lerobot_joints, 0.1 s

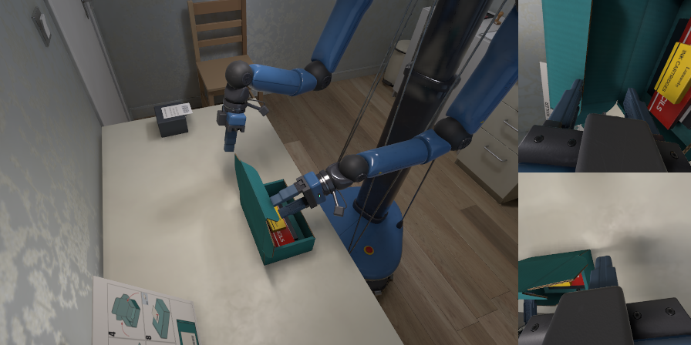R joints 5 18 97 8 -98 20, 594 -235 176, 30 10 -95, -35 -91 -21, 0. L joints -20 1 90 3 -23 -93, 613 18 146, 87 -33 -37, -34 14 -93, 61. Torso joints 759. Base. Camera 989 363 825, -45 -51 -73, -76 65 1
{"right_j1.pos": 5.3, "right_j2.pos": 17.7, "right_j3.pos": 97.1, "right_j4.pos": 7.6, "right_j5.pos": -98.0, "right_j6.pos": 19.5, "right_grip.pos": 0, "left_j1.pos": -19.9, "left_j2.pos": 0.8, "left_j3.pos": 90.3, "left_j4.pos": 2.9, "left_j5.pos": -22.8, "left_j6.pos": -93.3, "left_grip.pos": 64, "t1.pos": 759.1, "forward.pos": 0.0, "left.pos": 0.0, "turn_left.pos": 0.0}

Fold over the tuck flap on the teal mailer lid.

{"right_j1.pos": 5.3, "right_j2.pos": 17.9, "right_j3.pos": 96.8, "right_j4.pos": 7.6, "right_j5.pos": -97.9, "right_j6.pos": 19.5, "right_grip.pos": 0, "left_j1.pos": -17.4, "left_j2.pos": -2.3, "left_j3.pos": 96.5, "left_j4.pos": 4.7, "left_j5.pos": -28.4, "left_j6.pos": -91.4, "left_grip.pos": 52, "t1.pos": 759.2, "forward.pos": -0.1, "left.pos": 0.0, "turn_left.pos": 0.0}
